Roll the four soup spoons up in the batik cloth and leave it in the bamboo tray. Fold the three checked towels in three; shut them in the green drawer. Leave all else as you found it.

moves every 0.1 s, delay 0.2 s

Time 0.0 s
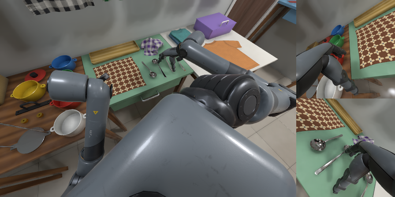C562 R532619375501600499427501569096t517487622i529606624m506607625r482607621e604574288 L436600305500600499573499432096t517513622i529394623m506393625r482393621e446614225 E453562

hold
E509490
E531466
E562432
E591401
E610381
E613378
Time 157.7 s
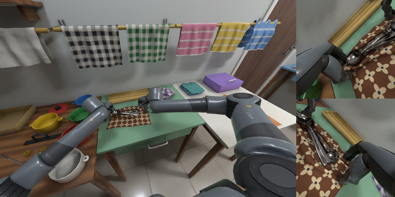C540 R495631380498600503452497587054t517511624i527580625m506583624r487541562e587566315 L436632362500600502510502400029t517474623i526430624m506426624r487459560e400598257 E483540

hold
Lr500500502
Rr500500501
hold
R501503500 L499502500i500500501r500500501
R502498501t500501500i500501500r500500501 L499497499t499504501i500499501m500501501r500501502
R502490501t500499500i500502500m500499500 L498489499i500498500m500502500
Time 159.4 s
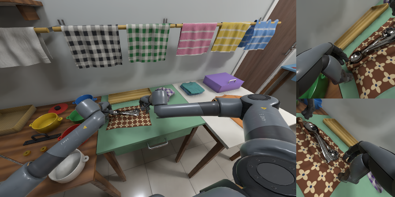C540 R498622369494599510454488588044t517517623i526577624m506578624r487540566e596563309 L437624355499599511511511401037t517480624i526426625m506426624r487460567e397599249 E483540

R505502480502501502500t500506500i500497500m500497500r500500499 L503503486504499500500t500501500
R504507484t500498501i500501500m500498500r500500501 L503507489
R504511489t500498500i500500499 L503511493
R503512493i500501500 L502512496
R501509496 L501510498
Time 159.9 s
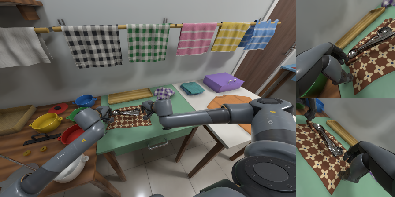C540 R501624358492599515456483588036t517522624i526574625m506575624r487540566e601564304 L439625348498598518512518402040t517481624i526425625m506425624r487460567e395602241 E483540

L500504499
R500501499
hold
L500500500
hold
hold
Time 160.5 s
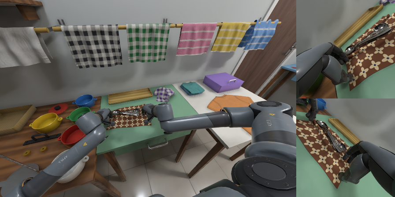C540 R501627356492599515456483588040t517519623i526575625m506575624r487540567e602566303 L440629347498598518512518402040t517481624i526425625m506425624r487460567e396604239 E483540

hold
R500501500 L500501500
L500502500
R500502500
L500501500
R500502500 L500502500
hold
R500502501 L500502501
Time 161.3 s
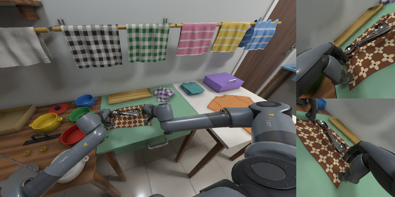C540 R501628356492599515456483588040t517519623i526575625m506575624r487540567e602566303 L439629347498598518512518402040t517481624i526425625m506425624r487460567e396604239 E483540

hold
hold
hold
R500500499 L501500498
R500501497 L501501495
R501501495 L502502492
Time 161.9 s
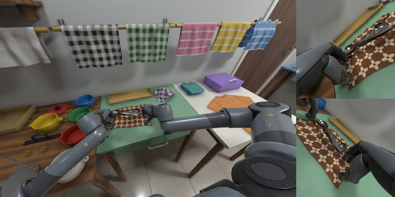C540 R501629356492599515456483588040t517519623i526575625m506575624r487540567e602566303 L440630347498598518512518402040t517481624i526425625m506425624r487460567e396604239 E483540

R502501494 L503502489
R503502493 L504502487
R504502492 L504503485
R504501492 L504504483t500502500
R504501491 L505504481
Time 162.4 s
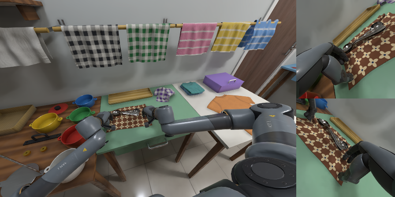C540 R502630353492599515456483588040t517519623i526575625m506575624r487540567e603567302 L441630342499598518512518402038t517480623i526425625m506425624r487460567e396605236 E483540

R503502490 L505504480t500504500
R504501490 L505505481t499506501
R504501490 L505505482
R503502492 L504505483t499507501
R502502494 L503506486t500509501
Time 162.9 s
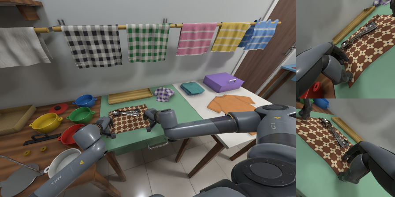C540 R505630348492599515456483588040t517519623i526575625m506575624r487540567e605566300 L444630332499598518512518402036t517477623i526425625m506425624r487460567e395606229 E483540

R501502496500500500500 L502505490t500510501
R501502498 L501505494
R501502499t500498501 L501505497t499511501
Rt500497501 Lt499511501
Rt500496501
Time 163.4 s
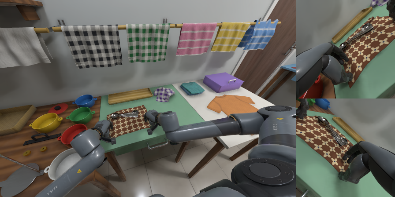C540 R505631346492599515456483588038t517521623i526575625m506575624r487540567e606566298 L445630327498598518512518402037t517479623i526425625m506425624r487460567e395607225 E483540

Rt500495501 Lt499511501
R500501501t500494501 L499505499
R500494501 L499498500
R500486503500499499500 L498490502499501500500t500510501
R497482512499494498500t500499499 L495484508498506500500
R495482522497489497500t500502499 L492483515496511501500t500495500
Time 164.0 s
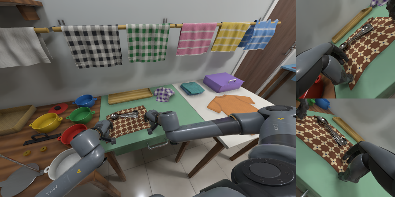C540 R505630345492599515456483588041t517517624i526575625m506575624r487540567e607565298 L445630327498598517512517402044t516485624i526425625m506425624r487460567e395607225 E483540

R494486532496486497500 L489487521495513501500t500492499
R493490538496486497500 L487490525495514500500t500492499
R492494537496486497500t500501500 L486494526495514500500
R492497534496487497500 L487497524495514501500i500501500m500501500
R493499531497487497500t500504500i500498500m500498500r500500499 L487498523495514501500t500497500i500502500r500500499
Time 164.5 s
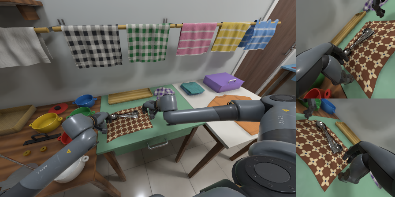C540 R503621358495600508439491579041t517518623i526575625m506575624r487540567e603557303 L441623335500599510493510401042t517483624i526425625m506425624r487460567e390599234 E483540

R493500528497487496500t500502500m500499500r500499500 L488499522495514501500t501494499i500504499m500503499r500500498
R493502527497488496500t500504500i500498500m500498500r500500499 L489500522496514502500t500499500i500501500m500501500r500501500
R493503526497488496500t500499500i500499500m500499500r500500501e476495517 L489501521496514502500m500499500r500500501
R494504523498488496500t500499500 L490501520496513502500m500499501
R494502520499489497500t500499500 L491501517496512501500e504487520
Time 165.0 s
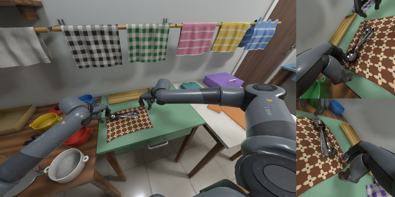C540 R499621375500600500422500562036t517521623i526573625m506573624r487540566e592554313 L434622348499600501467500406034t517478623i526428624m506427624r487460566e388590245 E483540

R496502514499492498500 L494501513497509501500
R498503508499495498500r500500499 L496501508499506501500
R499502504 L499501503
hold
R500499500
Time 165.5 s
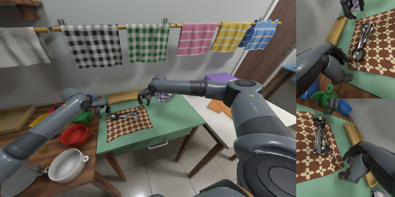C540 R497622384506600496412507548036t517520624i526573625m506573624r487540567e582554318 L430623356497600495449494414037t517480623i526427625m506426625r487460567e390585255 E483540

hold
L501500500
R497499499500497502500 L508499499500501500500
R494499499501494504500 L518499497500502500500
R492499499502492506500 L530498496500503500500
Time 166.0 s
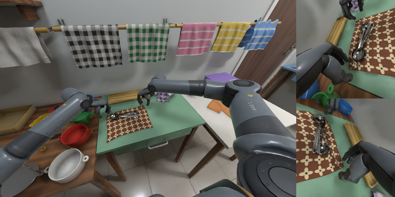C540 R497622385506600497412507547036t517520624i526573625m506573624r487540566e582554319 L430623356497600495449494414037t517480623i526427625m506426625r487460567e390585255 E483540

R491499498503490507500 L538498495500504500500
R490498498503488508500 L542499494501504500500
R491499498502488508500 L541499494501504499500
R492499498502488508500 L541499493500505499500
R493500498502489507500 L542500493500505500500
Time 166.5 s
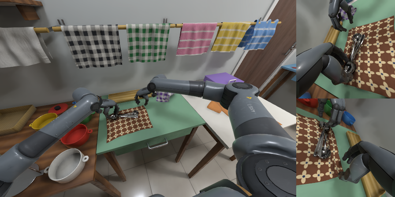C540 R492622384496600501405496532036t517520624i526573625m506573624r487540566e581558319 L446622354496600496444495418037t517480623i526427625m506426625r487460567e394587258 E483540

R494500498502490506500 L542501493501504500500
R494501498501490506500 L541502493500504500500
R495501498500491506500 L541504492500504500500
R495503498500491506500 L540506493500504500500
R497504500500491506500 L535509494500504499500
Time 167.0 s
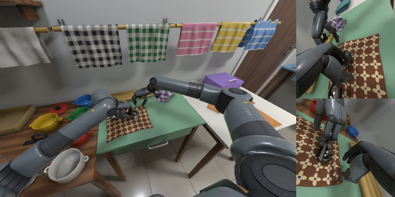C540 R488622383483599502402483511036t517520624i526573625m506573624r487540566e579564319 L469623350497600496437495423037t517480623i526427625m506426625r487460567e401590265 E483540

R498505500500492505500 L527513495500504499500
R499506500 L515515497
R500506499500499501500 L506513499500501500500
R500503500 L502508500
R500501500
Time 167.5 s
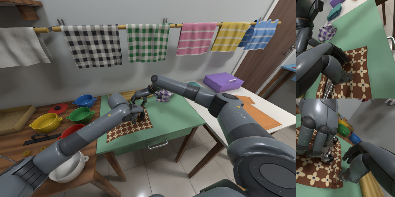C540 R486624382474597499403474497036t517520624i526573625m506573624r487540566e576570319 L485628347497600496432495427037t517480623i526427625m506426625r487460567e409594268 E483540

hold
hold
hold
L500502500
L500504500
L500504499
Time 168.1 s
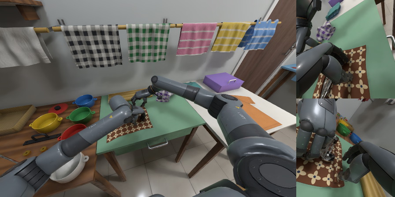C540 R486625382474597499404474497036t517520624i526573625m506573624r487540566e576570319 L486630348497600496432495427037t517480623i526427625m506426625r487460567e410594268 E483540

L500504499
L499505499
hold
hold
hold
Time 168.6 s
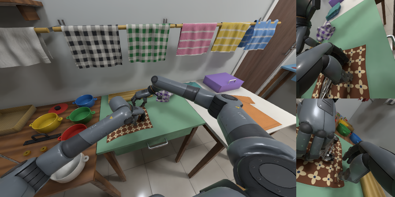C540 R486625383474597499404474497036t517520624i526573625m506573624r487540566e576570319 L486631348497600497432496427037t517480623i526427625m506427625r487460567e409595268 E483540

Li500499500
Lm500501500
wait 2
R500501501
R500502501 Li500499501
R499504501 Lm500499500
R499506502
R500505502
R500503502
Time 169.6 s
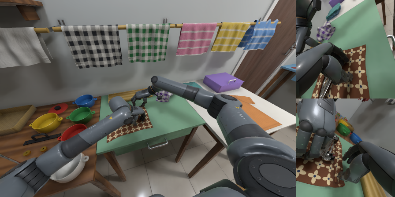C540 R486626383474597499404474497036t517520624i526573625m506573624r487540566e575571319 L486631348498600497432496427036t517480623i526427625m506427624r487460567e409595268 E483540

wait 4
R500501500
hold
R500502500 Li500498500
hold
R499502501
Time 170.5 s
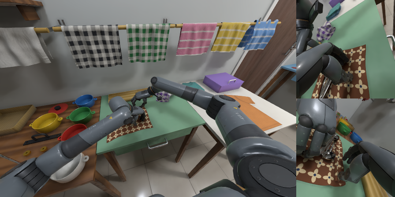C540 R486628383474597499404474497036t517520624i526573625m506573624r487540566e574572319 L486631348498600497432497427037t517480623i526427625m506426624r487460567e409595268 E483540

hold
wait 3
R500501500 Lm500501500
R500502500
hold
R500502500
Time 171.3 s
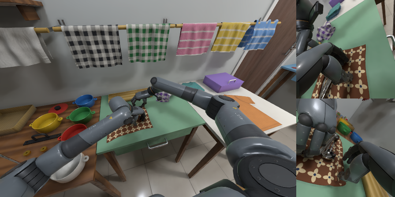C540 R485628383474597499404474497036t517520624i526573625m506573624r487540566e574572319 L486631348498600497432496427037t517480623i526427624m506427624r487460567e409595268 E483540

R499502500
R499502501 Li500499501
R499502502
R499502503
R499502505 L500505500m500499500
